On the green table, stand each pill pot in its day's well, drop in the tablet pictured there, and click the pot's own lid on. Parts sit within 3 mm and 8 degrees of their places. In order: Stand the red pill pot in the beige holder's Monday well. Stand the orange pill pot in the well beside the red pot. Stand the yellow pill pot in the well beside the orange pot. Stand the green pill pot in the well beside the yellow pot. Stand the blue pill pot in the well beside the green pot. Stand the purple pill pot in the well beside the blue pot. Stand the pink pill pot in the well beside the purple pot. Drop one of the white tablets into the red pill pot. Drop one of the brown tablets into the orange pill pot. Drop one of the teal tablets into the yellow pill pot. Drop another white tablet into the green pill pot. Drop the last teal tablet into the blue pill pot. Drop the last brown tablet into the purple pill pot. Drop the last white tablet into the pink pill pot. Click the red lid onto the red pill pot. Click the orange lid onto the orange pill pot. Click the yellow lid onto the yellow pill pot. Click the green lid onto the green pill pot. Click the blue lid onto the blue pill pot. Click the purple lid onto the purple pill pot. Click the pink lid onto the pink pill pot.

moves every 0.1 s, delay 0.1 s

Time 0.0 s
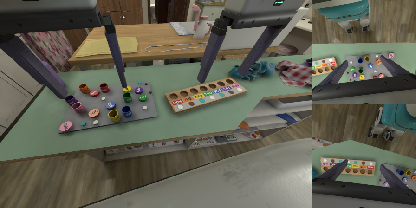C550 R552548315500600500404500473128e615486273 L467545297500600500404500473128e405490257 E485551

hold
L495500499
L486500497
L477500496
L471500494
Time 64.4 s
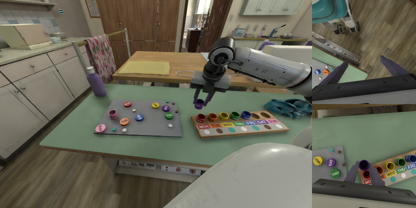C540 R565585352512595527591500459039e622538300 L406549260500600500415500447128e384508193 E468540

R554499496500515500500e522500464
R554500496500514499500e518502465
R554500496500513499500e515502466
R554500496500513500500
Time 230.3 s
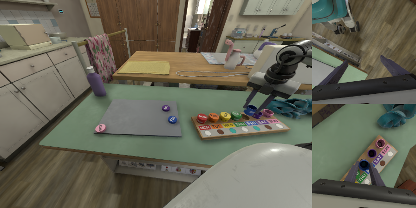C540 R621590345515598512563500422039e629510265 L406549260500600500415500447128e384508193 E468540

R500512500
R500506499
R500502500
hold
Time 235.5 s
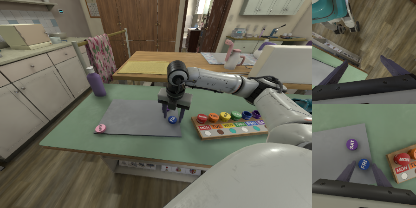C540 R525602341507598518593500463065e594549324 L406549260500600500415500447128e384508193 E468540

R500506500
hold
hold
R500500500500500500473
hold
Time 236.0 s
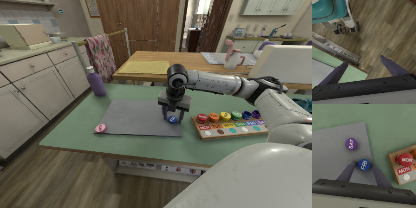C540 R525604341507598518593500463065e594550324 L406549260500600500415500447128e384508193 E468540

hold
hold
hold
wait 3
R504487500
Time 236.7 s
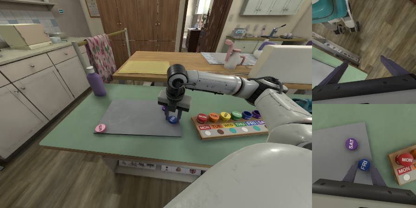C540 R525604341507598518593500463044e594550324 L406549260500600500415500447128e384508193 E468540

R510473500
R524468501500502500500
R538471501500504499500
R548479501500506500500
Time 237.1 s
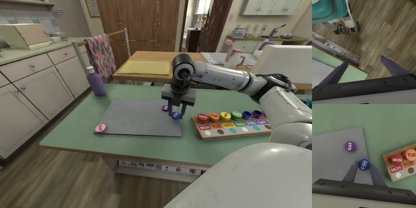C540 R533593341507598518592500461044e602545320 L406549260500600500415500447128e384508193 E468540

R554488502500508500500
R556495502499509499500
R556499502499510499500
R555500502500511500500
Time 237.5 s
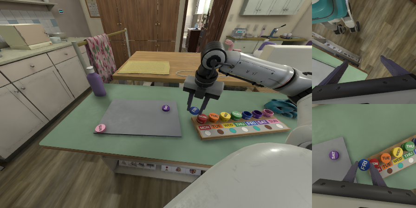C540 R556588342510598517587500450044e620538303 L406549260500600500415500447128e384508193 E468540

R556500502500511500500
R556500502500511499500
R556500502500511499500e517489459
R556500502500511500500e513493462
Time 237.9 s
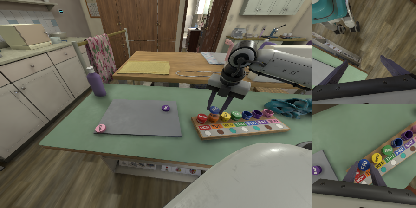C540 R581588343512598515577500436044e631532283 L406549260500600500415500447128e384508193 E468540

R555500502500510500500
R555501502500509499500
R554502502500508499500
R547504502501506499500
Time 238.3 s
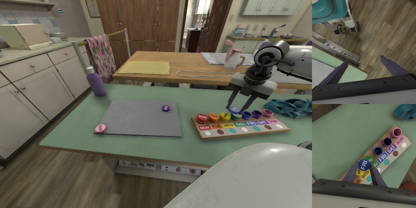C540 R605589344514598512567500426044e634529270 L406549260500600500415500447128e384508193 E468540

R538506501501504499500e502501486
R526508501500503499500e501502493
R514508501
R506505500
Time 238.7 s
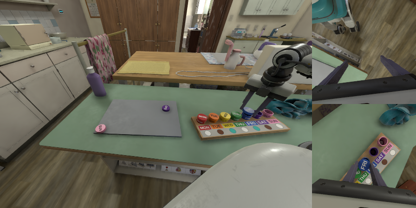C540 R620592344515598512562500422044e634529265 L406549260500600500415500447128e384508193 E468540

hold
hold
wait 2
R500501500
R500503501
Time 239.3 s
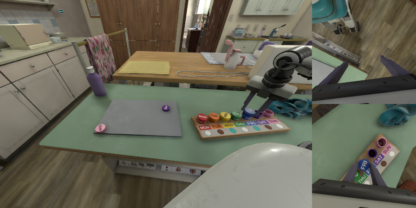C540 R621592344515598512562500422044e634529265 L406549260500600500415500447128e384508193 E468540

R500505501
R500506500
R500506499
R500505500
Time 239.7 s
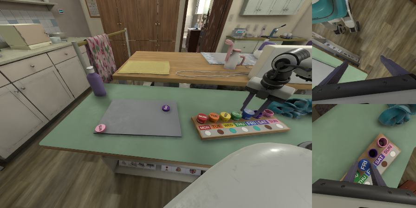C540 R621594345515598512562500422044e634528265 L406549260500600500415500447128e384508193 E468540

R500505500
R500506499
R500506498
R500500500
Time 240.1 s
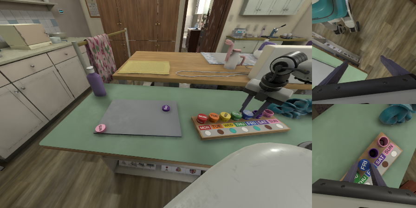C540 R621596345515598512562500422044e635528265 L406549260500600500415500447128e384508193 E468540

hold
hold
hold
hold
